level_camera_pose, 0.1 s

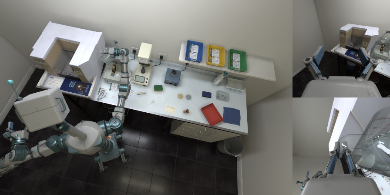R -338 1083 895, -94 27 20, 33 87 36, 8. L -746 961 236, -30 7 95, 95 3 30, 96. Base. Camera 1496, 5 92 39, 100 -5 0
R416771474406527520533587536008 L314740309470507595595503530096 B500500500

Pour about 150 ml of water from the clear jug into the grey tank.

R416771473406527520533587536000
